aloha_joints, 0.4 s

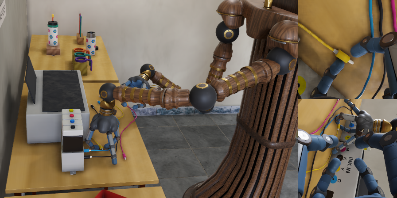R joints 22 2 -11 122 63 -79 -5, 661 -108 133, 57 77 -28, 68 -26 68, 51, tips 0 -37 176, 33 0 175, 0 34 175, -34 0 176. L joints 20 77 -94 64 77 -78 55, 846 98 1, 7 1 -100, -98 -16 -8, 25, tips 0 22 162, 146 0 158, 0 -23 163, -146 0 158. Torso joints 342. Base. Camera 1213 1594 959, -33 -85 -41, -94 32 9
[0.350, 1.351, -1.642, 1.110, 1.337, -1.365, 0.953, 0.13, 0.000, 0.022, 0.162, 0.146, 0.000, 0.158, 0.000, -0.023, 0.163, -0.146, 0.000, 0.158, 0.390, 0.043, -0.192, 2.128, 1.096, -1.384, -0.083, 0.26, 0.000, -0.037, 0.176, 0.033, 0.000, 0.175, 0.000, 0.034, 0.175, -0.034, 0.000, 0.176, 0.342, 0.000, 0.000, 0.000]

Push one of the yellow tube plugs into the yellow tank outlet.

[0.350, 1.349, -1.643, 1.109, 1.335, -1.363, 0.952, 0.08, 0.000, 0.018, 0.163, 0.146, 0.000, 0.158, 0.000, -0.017, 0.163, -0.146, 0.000, 0.158, 0.389, 0.044, -0.192, 2.127, 1.096, -1.383, -0.083, 0.34, 0.000, -0.042, 0.178, 0.043, 0.000, 0.178, 0.000, 0.043, 0.178, -0.043, 0.000, 0.179, 0.341, 0.000, 0.000, 0.000]
